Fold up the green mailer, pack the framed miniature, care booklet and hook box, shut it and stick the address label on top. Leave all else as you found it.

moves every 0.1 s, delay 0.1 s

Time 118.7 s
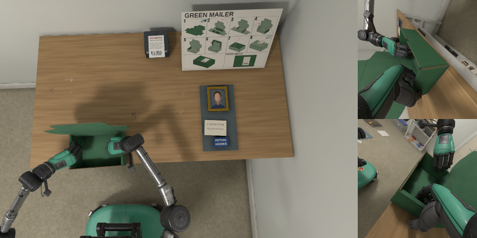C580 R435777261504600502400505493058t515510624i521582626m504584625r488583621l473585609e499737196 L380771262487574566401494487012t514462622i520434624m503436624r488437621l473435609e317761168

Ri502500500 L493512505499499489500
Rm498502501 L493512505499499488500
Ri503500500 L494512505499499487500t505480491r500505498
L494511505500500487500
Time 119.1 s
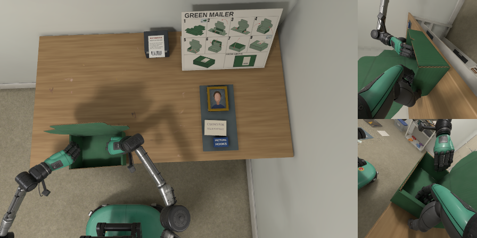C580 R435777261505600502400505493058t515510624i521582625m504584625r488583621l473585609e499737196 L380771262499574567401510486011t512460621i520433624m503434624r488436622l473435609e315763163

Ri502501500 L494511505500500487500
Rm499501502 L494510505500499487500
L494510505499499487500
Ri501501501 L494510505500499486500
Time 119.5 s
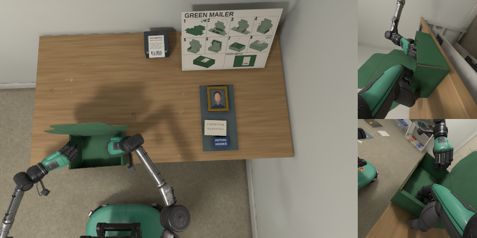C580 R435777261505600502400505492058t515510624i522582625m504584625r488583621l473585609e499737196 L380772262513572568405529488010t511459620i520434625m503433625r487433622l473435609e314765158

L494509506500499488500t509483493m501511496r501509497
R503516501499500495500 L495509506499498493500
L496508506498498500500
Ri500501500m500500502 L498507506497499509500
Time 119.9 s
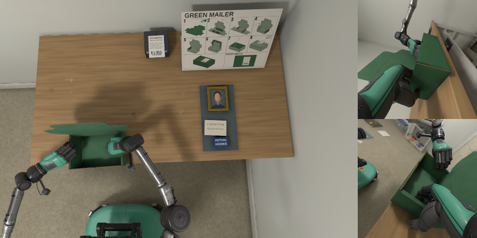C580 R435777261505600502400505492058t515510624i522582626m503584625r488583621l473585609e499737196 L379772262524568569411543488010t510458619i520434625m504432625r488430623l473435609e316767154

L499507506497499517500t511485494m500513495
Ri500502500 L500508506496499520500
Rm500500502 L500509505496498520500
L500510505496498521500
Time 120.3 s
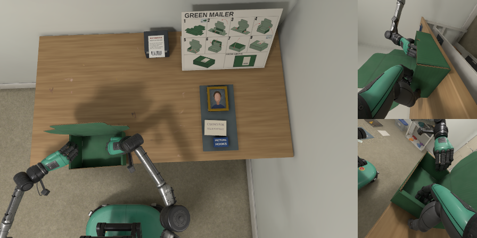C580 R435777261505600502400505492058t515510624i522582625m503584625r488583621l473585609e498737196 L380772262509573568404524488011t512459620i520434625m504434625r488434622l473435609e314764159

L500511505496499518500t508481492m500509497r500505499
Rm501500502 L498511505496499510500
L497512505t504479490m501507498
Ri499503501m501499502
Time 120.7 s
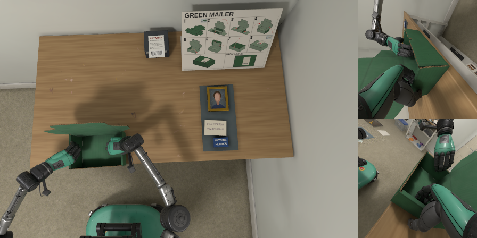C580 R435777261505600502400505492058t515510624i522582625m503584625r488583621l473585609e498737196 L380771263492574566401502487011t514461621i520434624m503436624r488438621l473435609e314761166

hold
Lt503487495i500509498m500504499
Lt501498500i500502500m500501500r500501500
Ri499504500 Lt500501500i500499500m500499500r500499500l500499500
Lt500501500i500499500m500498500r500498500l500498500
Ri499504499m502498501 Lt501502500i500499500m500499500r500498500l500497500
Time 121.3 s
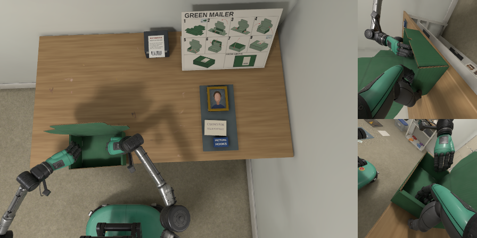C580 R435777261505600502400505492058t515510624i522582626m503584626r488583621l473585609e499737196 L380772263492575566401501486015t513463622i520432625m504434624r487438621l473435609e315761166

Lt501502500i500499500m500499500r500498500l500497500
Ri498504499 Lt500504500i500499500m500498500r500497500l500496500
Lt500503500r500497500
Lm500499499
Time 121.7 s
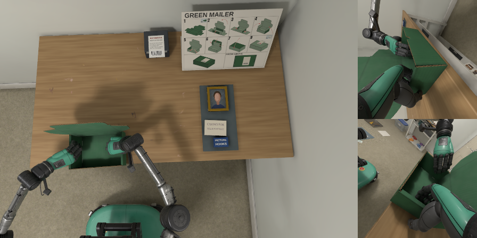C580 R435777262505600502400505492058t515510624i521583625m504584625r488583621l473585609e499737196 L380773263491575566401501486021t514465622i519428625m504430624r487434621l473431609e315761166

Li500501499
Ri499503501 L500504503499500502500i500502499r500501500
Rm500498502 L503506505499501506500m500501500
Ri500503501 L506507507498502508500i500503499
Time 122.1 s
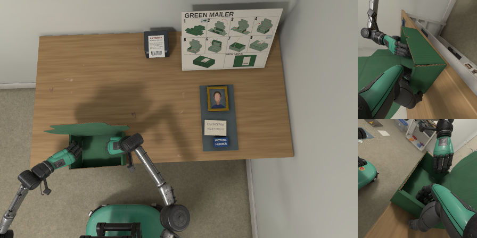C580 R435777262505600502400505492058t515510624i520583625m505583625r488583621l473585609e498737196 L379774263490575565401499486024t514467622i519427624m504429624r487432621l473429609e315761166

L507506508498503509500m500501500
L506505507499503508500t501504503i502497501m500501502r500503500l500504500
Lt501507503m500502502r500504500l500505500
L502502502m500503501r500504500
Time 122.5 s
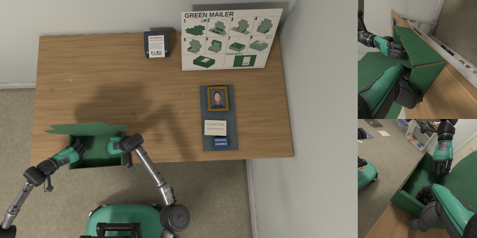C580 R435777262505600501400505492058t515510624i520583625m504583625r488583621l473585609e498737196 L382775266483574565401487490028t514471623i520426624m504430625r487434621l473431609e318760172

Ri501502500 Lm500505500r500504500l500505500
Lt501489498i500504500m500502499r500496500l500497500
L500502502t502476493i499511499m501505498
Ri501502501 Lt504466486i499517496m501508496
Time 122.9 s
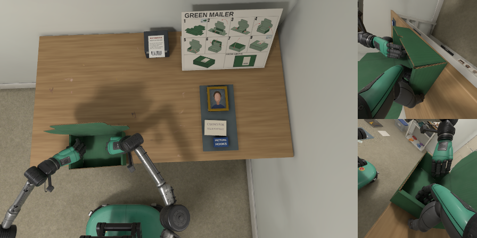C580 R435777262505600501400505492058t515510624i521583625m505583625r488583621l473585609e498737196 L382775266483574565401487490027t515471624i521426625m504432625r487436621l473434609e318760172

Rm499499502 Lt503473489i499514497
Lt503473488i500512496m500508497
Li500512497
Rm499500501 L503501501499500498500t503472487i500514496m500510497r500503500l499502500
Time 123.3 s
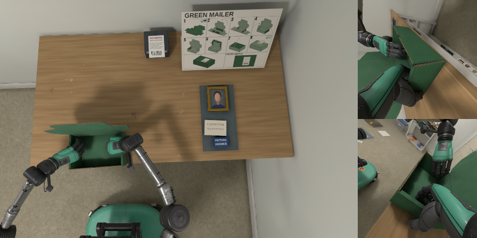C580 R435777262505600501400505492057t515510624i520582626m505582626r488583621l473585609e498737196 L381776266483574565401487490018t515466623i520431624m504434624r487432621l473431609e318760172

L502501501500500492500t503472488
Ri502504500 L501501501501501486500i500513497e498508486
L500500501501501484500i500511497l500501500
R504517500m499500501 L500501501501500483500
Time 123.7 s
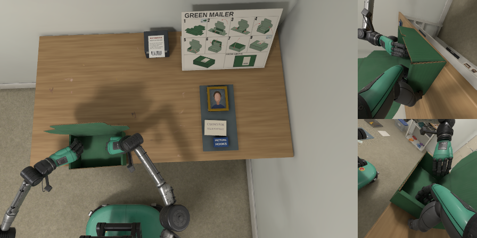C580 R435777262505600501400505492058t515510624i520583625m504583625r488583621l473585609e498737196 L381775266493575565400500490015t514464623i521433624m504436624r487435621l472433609e317761169

L500501501501500483500
L500500501501500483500
Rm498500501 L500500502501501483500t506474488m500510496r501504499
L500500502501501483500r501506498
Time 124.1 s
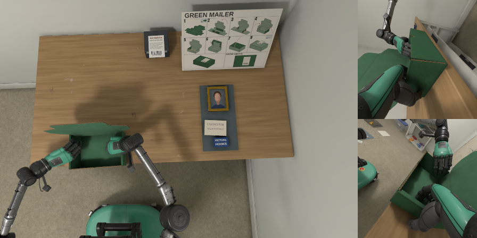C580 R435777262505600501400505492058t515510624i521583625m505583625r488583621l473585609e498737196 L380775265511574566403523490013t513463623i521435624m504435625r487434622l472433609e316764163

Rm498500501 L499500502501500483500i499508498l500502500
L499500502501499485500i500506498
L499500502501499491500t508475489
Ri503502501 L500500503500499499500t509474489l500505499
